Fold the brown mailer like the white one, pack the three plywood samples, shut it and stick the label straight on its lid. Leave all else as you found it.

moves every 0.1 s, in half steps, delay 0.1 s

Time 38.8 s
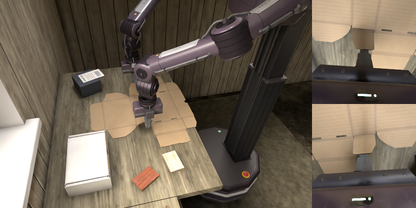C542 R474681487501600496403500475000e514570538 L493681418499600504597500526000e552570393

R519498447484500495500 L488496558516500505500
R519508447484500495500 L489510556516500505500
R515522452484500495500 L490524552516500505500
R515532459484500495500 L491532543516500505500
R511538471485500497500 L495536531514500505500
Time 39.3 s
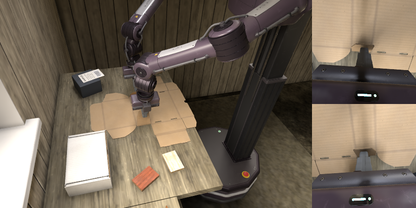C542 R478682473505598481403500474000e515574535 L489682433495598519597500525000e552573397

R510536480488500499500 L498534520512500504500
R507522490493500500500 L500524510
R504500498498500499500 L502502504
R501452508509500501500e483466507 L506452495493500500500e491466481
R499412522516500505500 L513412482484500495500
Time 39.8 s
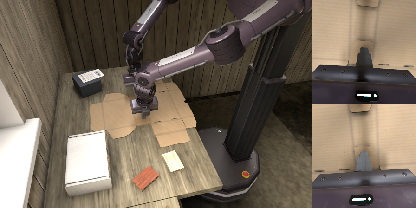C542 R480689468508596472403500474000e518579531 L488689437493596527597500525000e552579401

R508414557520500507500 L536414454479500495500
R526444590523500506500 L567444438477500494500
R551476601521500505500 L595476440479500495500
R574500593518500503500e507486572 L611500459484500495500
R588514586513500502500e512496565 L619512472486500495500
